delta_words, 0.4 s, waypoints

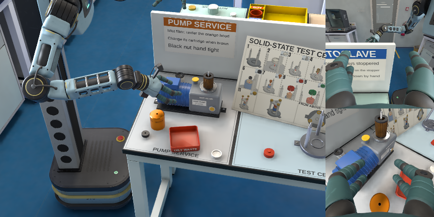R -17 1100 1318, 72 61 34, 43 0 -90, 57, tips 19 -37 131, 19 37 131, -19 37 131, -19 -37 131. L -16 957 1745, -24 11 -96, -97 1 24, 112, tips 19 66 131, 19 -66 131, -19 -66 131, -19 66 131. Base. Camera 2050, -3 67 74, 100 5 0

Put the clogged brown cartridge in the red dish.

R right 107 up 40 away 40 ccw 6 tipleft 1 open 1t500500500i500500500m500500500r500500500 L right 0 tipaway 0 B500500500
